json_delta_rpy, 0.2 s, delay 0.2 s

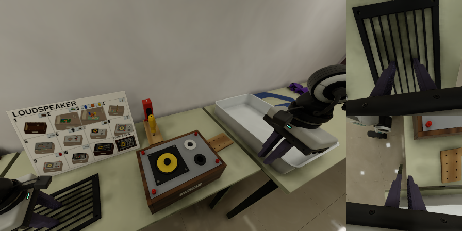R 300 -360 952, 0 0 -100, 100 -3 0, 15. L 322 366 793, 1 0 -100, -95 -31 0, 43. Base. Camera 154 -17 1306, 76 -15 -63, -19 -98 0

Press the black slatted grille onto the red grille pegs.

{"left": {"grip": 0.03}}
